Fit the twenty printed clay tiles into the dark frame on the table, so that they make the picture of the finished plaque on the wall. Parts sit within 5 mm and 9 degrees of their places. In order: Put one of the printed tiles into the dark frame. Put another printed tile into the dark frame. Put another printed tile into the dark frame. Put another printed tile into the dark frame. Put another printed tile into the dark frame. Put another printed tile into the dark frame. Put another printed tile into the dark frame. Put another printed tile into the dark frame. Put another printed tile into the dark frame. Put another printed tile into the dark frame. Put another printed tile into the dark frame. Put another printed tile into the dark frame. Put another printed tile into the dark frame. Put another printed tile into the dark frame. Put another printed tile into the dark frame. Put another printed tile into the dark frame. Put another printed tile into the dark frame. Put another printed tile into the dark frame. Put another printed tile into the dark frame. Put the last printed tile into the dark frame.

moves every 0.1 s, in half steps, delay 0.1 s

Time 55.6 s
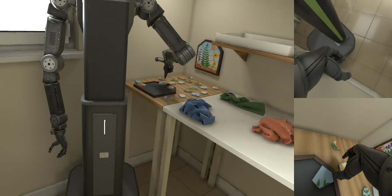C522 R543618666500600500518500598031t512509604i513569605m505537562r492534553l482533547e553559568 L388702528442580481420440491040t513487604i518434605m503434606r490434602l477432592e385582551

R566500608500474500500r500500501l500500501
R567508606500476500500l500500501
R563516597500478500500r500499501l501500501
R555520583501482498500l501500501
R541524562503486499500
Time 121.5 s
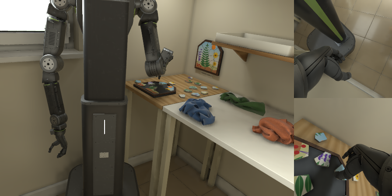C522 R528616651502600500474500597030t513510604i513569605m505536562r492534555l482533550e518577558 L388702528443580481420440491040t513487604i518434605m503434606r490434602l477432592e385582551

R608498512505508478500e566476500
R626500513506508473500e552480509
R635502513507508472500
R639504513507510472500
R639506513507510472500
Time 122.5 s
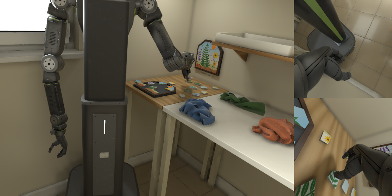C522 R581618656534594505485500599030t513510604i513569605m505536562r492534555l482533550e541568564 L388702528442579481420440491040t513487604i518434605m503434606r490434602l477432592e385582551

R627516514503506483500
R612518512502504488500
R587520507
R562520504
R536514502
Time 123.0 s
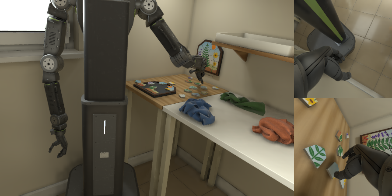C522 R607622659544590506488500599030t513510604i513569605m505536562r492534555l482533550e551563575 L389702528442579481420440491040t513487604i518434605m503434606r490434602l477432592e385582551

hold
hold
hold
hold
R497512501
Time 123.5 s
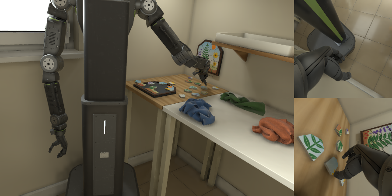C522 R611624659545589506488500599030t513510604i513569605m505536562r492534555l482533550e552562578 L388702528442579481420440491040t513487604i518434605m503434606r490434602l477432592e385582551

R496526500499502497500
R496534500
R497534498
R497528501
R498520499
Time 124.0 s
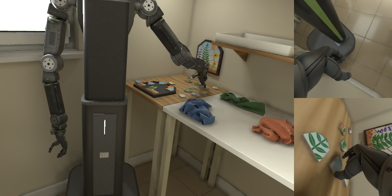C522 R611629659546589505489500599030t513510604i513569605m505536562r492534555l482533550e551563581 L388702528442579481420440491040t513487604i518434605m503434606r490434602l477432592e385582551

hold
R498504499
hold
Rt500502500i500497500
Rt500504500i500495500
Rt500504500i500495500
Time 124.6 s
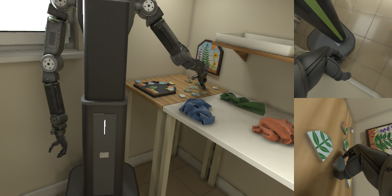C522 R611631659546589505489500599030t513510604i513569605m505536562r492534555l482533550e551564582 L388702528442579481420440491040t513487604i518434605m503434606r490434602l477432592e385582551

Rt500499500i500499500
Rt500505500i500496500l500500499
Rt500510499i501491499m500500498r500500497l500500498
R497496501m500500497l501500498
R496488500t500510499i501490499l501500498
R492476498t501510499m500500497r500500498l501500498
R479460493r500500498l500500498
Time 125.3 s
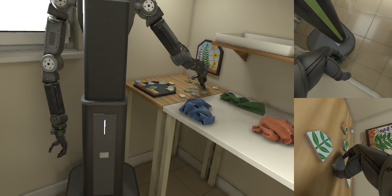C522 R611631659546589505489500599026t512512605i513565605m505536559r492534553l483533548e551564582 L388702528442579481420440491040t513487604i518434605m503434606r490434602l477432592e385582551

R461448488m500500497r500500498l500500498
R435444477500506500500
R409444470500512500500m500500497r500500498l500500498e442532427
R391454465500520500500e413548431
R383462460500528500500e391556444
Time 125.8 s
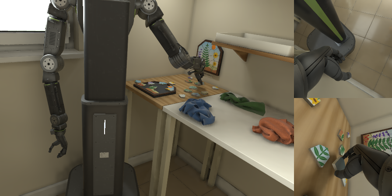C522 R604623657546589504490500599026t513512605i513565605m505536556r492534550l482533545e547566570 L388702528442579481420440491040t513487604i518434605m503434606r490434602l477432592e385582551

R381474459500534500500m500501499r500501498l500501499e377556457
R378482460500540500500e384544461
R377488462500542500500e401528461
R375494461500544500500e418514459
R377500462500544500500m500501499r499501499l500501499e427508462
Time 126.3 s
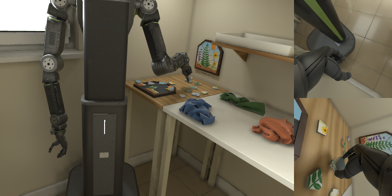C522 R577616647545589493515500599026t513512605i513565605m505537553r492535547l482534543e524576560 L388702528442580481420440491040t513487604i518434605m503434606r490434602l477432592e385582551

R379506463500546500500e436504467
R381512464500546500500e446502474
R384516465500546500500e452502483
R392522468500542500500e453502490
R406528471500538500500e461504497
